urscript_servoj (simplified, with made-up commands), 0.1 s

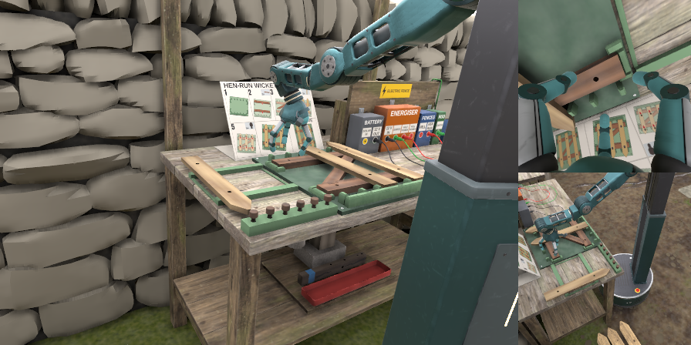R joints -24 54 35 -20 -113 -37, 580 193 71, 12 11 -99, 52 84 15, 95, tips 0 -56 153, 48 28 153, -48 28 153. Torso joints 701. Base. Camera -528 431 388, 93 -13 -35, -11 -99 6
servoj([-0.4220, 0.9384, 0.6114, -0.3570, -1.9700, -0.6478])
rq_move(91)
set_thumb([0.000, -0.056, 0.153])
set_index([0.048, 0.028, 0.153])
set_middle([-0.048, 0.028, 0.153])
set_torso([0.701])
set_base([0.000, 0.000, 0.0000])

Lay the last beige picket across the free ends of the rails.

servoj([-0.4561, 0.9692, 0.5680, -0.1684, -1.9706, -0.3065])
set_thumb([0.000, -0.055, 0.153])
set_index([0.049, 0.028, 0.153])
set_base([0.000, 0.000, 0.0004])
